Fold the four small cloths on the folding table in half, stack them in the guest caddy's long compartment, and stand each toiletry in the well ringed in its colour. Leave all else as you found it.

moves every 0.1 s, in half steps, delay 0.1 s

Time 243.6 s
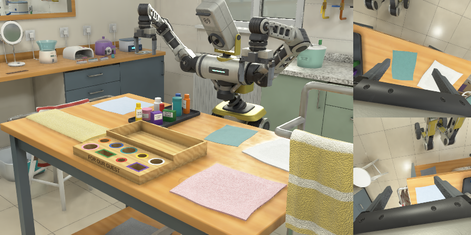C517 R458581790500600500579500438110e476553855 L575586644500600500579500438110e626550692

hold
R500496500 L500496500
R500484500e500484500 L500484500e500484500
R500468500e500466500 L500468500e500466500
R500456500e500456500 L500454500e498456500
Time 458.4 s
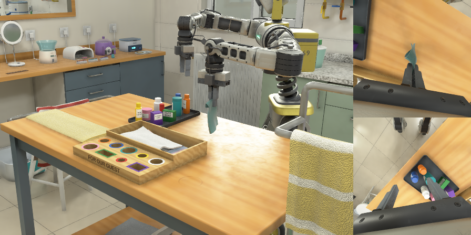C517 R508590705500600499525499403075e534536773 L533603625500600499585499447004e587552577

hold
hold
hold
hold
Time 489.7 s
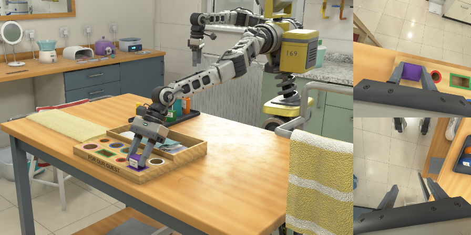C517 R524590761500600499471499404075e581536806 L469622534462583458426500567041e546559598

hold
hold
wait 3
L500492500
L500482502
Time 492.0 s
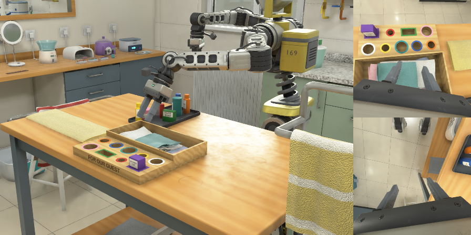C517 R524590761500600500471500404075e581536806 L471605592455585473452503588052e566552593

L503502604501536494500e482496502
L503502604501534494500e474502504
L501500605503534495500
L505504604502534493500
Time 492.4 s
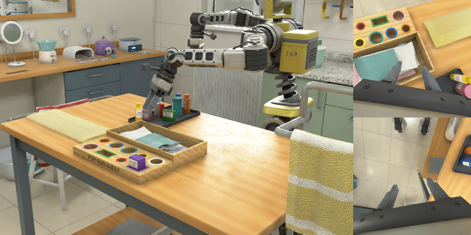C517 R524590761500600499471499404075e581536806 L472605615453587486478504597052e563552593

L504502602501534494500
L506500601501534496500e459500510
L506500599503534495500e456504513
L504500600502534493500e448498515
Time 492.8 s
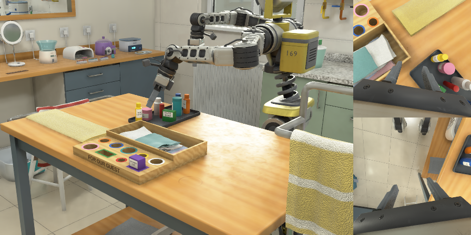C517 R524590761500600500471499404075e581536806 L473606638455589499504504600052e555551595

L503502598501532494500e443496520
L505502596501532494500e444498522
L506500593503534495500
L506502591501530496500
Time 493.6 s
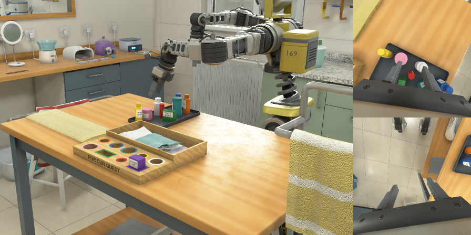C517 R524590761500600500471500404075e581536806 L475606677464592517543500590052e529549607

L501556531
L498562511500500500500
L500550502
L500530500
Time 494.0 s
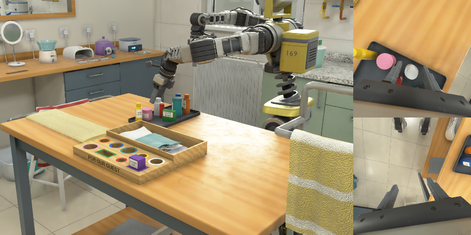C517 R524590761500600500471499404075e581536806 L476618687465592516543501590052e522550614

L500514500
L500506500
hold
hold
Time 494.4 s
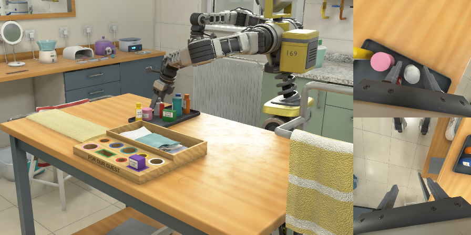C517 R524590761500600499471499404075e581536806 L476623687464592517543501590052e521551614

hold
L500500500500500500497
hold
L500500500500500500497
hold
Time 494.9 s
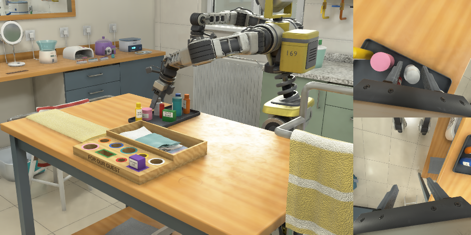C517 R524590761500600499471499404075e581536806 L476623687464592517543501590049e521551614

L500500500500500500497
hold
L500500500500500500497
hold
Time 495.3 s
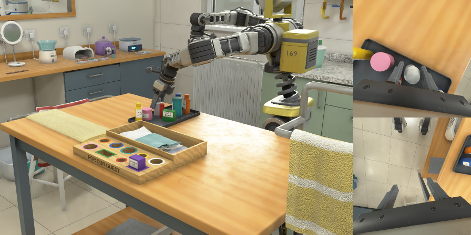C517 R524590761500600499471499404075e581536806 L476623687464592517543501590043e521551614

L500500500500500500497
hold
L500500500500500500497
hold
hold
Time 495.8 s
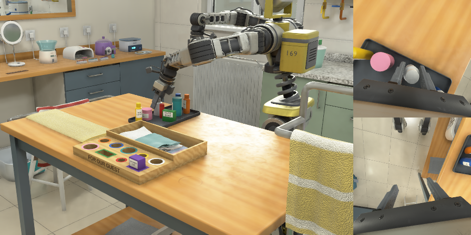C517 R524590761500600499471499404075e581536806 L476623687464592517543501590036e521551614

hold
L500500500500500500497
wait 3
L500496500
L500488500
L500466500
L500448500
L502438500
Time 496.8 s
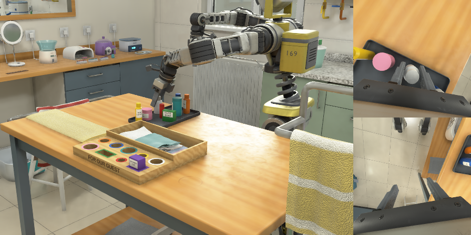C517 R524590761500600499471499404075e581536806 L476619687464592517543501590036e521550614

L502434500
L501434494
L500438484500498500500
L501454461500488500500
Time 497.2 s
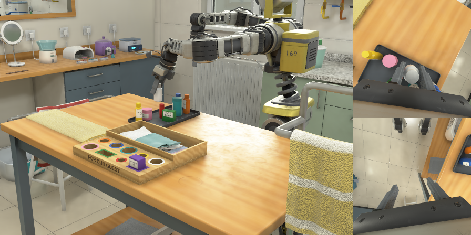C517 R524590761500600499471499404075e581536806 L476605687464592517543500590036e524549611

L501472438500478500500
L502488425500474500500
L501496421500474500500e554508466
L503502419500474500500e553512471
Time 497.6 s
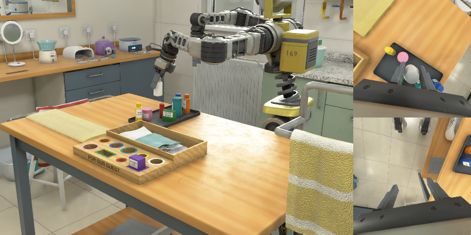C517 R524590761500600499471499404075e581536806 L476598675462592512530500595036e532549605

L503502419500474500500e555512472
L502502417500474500500e555508474
L502502415500474500500e553508479
L504502415500474498500e551510481
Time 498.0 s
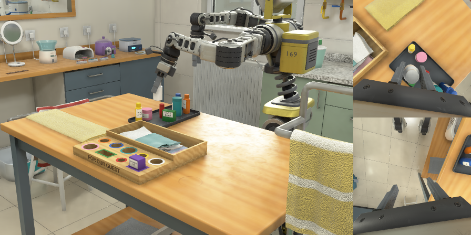C517 R524590761500600499471499404075e581536806 L477598656461592504511500599036e544551598

L504502415500474498500
L503502413498474500500
L505502412498474500500
L505500412500474500500
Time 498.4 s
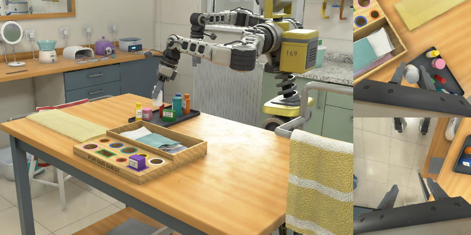C517 R524590761500600499471499404075e581536806 L478599637461592496491500600036e555552595

L503500413500474500500e539508492
L503500413500474500500e530512497
L505502412500474500500
L505502412500474500500
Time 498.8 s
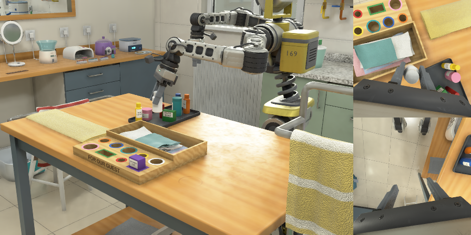C517 R524590761500600499471499404075e581536806 L478599617463592489471500596036e564554593

L505500412498474500500
L504500415498474500500
L504502415500474500500e512506499
L504502415500474500500
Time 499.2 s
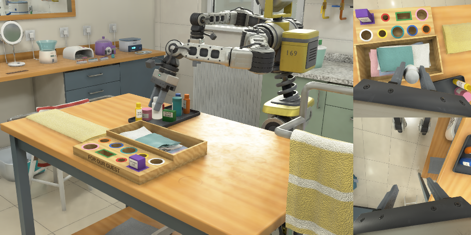C517 R524590761500600499471499404075e581536806 L479599598466592481452500588036e569553592

L506500416500474500500
L507500418500474500500
L505500419498474500500
L503500421498476500500e488500501
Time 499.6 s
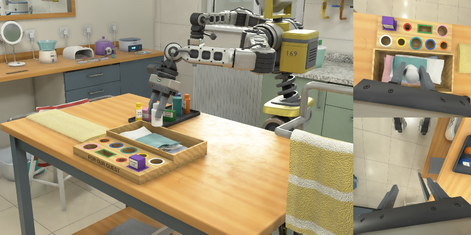C517 R524590761500600499471499404075e581536806 L481600579470592475435500576036e569554592

L504500423500476500500e484506502
L506502422500480500500
L504502425498488500500
L503502429498494500500
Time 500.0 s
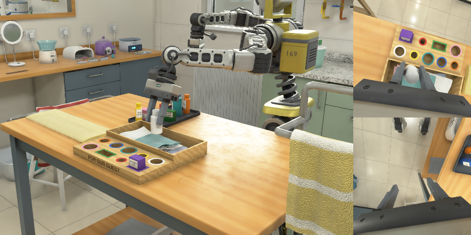C517 R524590761500600499471499404075e581536806 L482600561475592471423500564036e566554593

L504508433
L501524446
L500542459
L499552478
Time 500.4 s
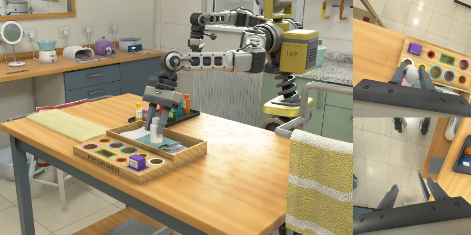C517 R524590761500600499471499404075e581536806 L482602548476592469421500562036e561554593

L501554494
L500538500
L500520500
L500508502
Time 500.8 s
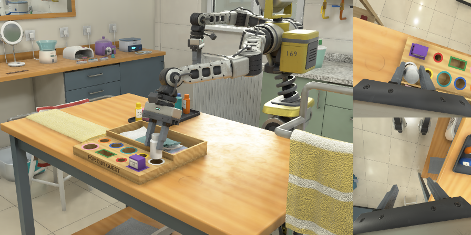C517 R524590761500600499471499404075e581536806 L482613544476592469421500562036e559556594

hold
hold
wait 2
L500502498
L501504498
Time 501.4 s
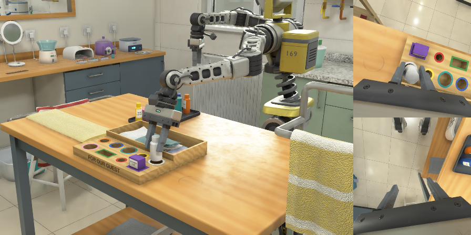C517 R524590761500600499471499404075e581536806 L482615544476592469421500562036e559556594

L500504500
L500504500
hold
hold
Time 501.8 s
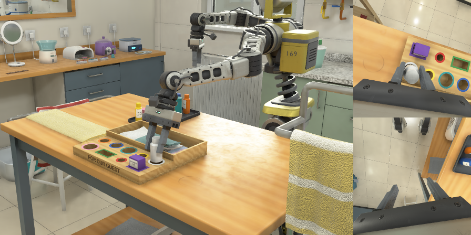C517 R524590761500600499471499404075e581536806 L482616543476592469421500562036e559557594

hold
L498500500
L498504500
L500506500
L500506500
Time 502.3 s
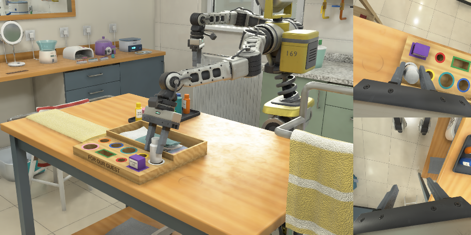C517 R524590761500600499471499404075e581536806 L482616543476592469421500562036e558557594

L500506500
L500506500
hold
hold
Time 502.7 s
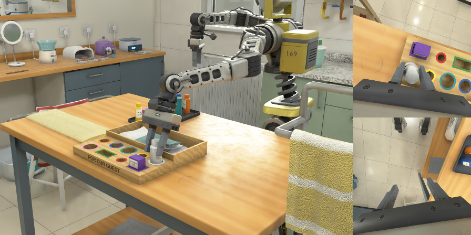C517 R524590761500600499471499404075e581536806 L482618543476592469421500562036e558557594

L500500502
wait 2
L500506500
L502510500e498512500
L500512500
